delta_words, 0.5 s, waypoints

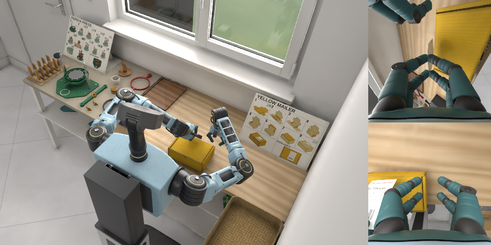R 219 1337 1148, 7 99 12, 87 0 -50, 30, tips 18 -23 131, 19 23 131, -19 23 131, -19 -23 131. L 78 1304 1164, 31 77 56, -39 64 -66, 0, tips 19 3 130, 19 -9 130, -19 -6 131, -19 5 129. Base. Camera 1492, 2 72 69, 100 -3 0

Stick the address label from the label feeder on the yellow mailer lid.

R right 0i500500500m500500500r500499501 L right 24 down 1 near 19 tipaway 0 open 1t500492496i500516492m500516492r500489494 B500500500
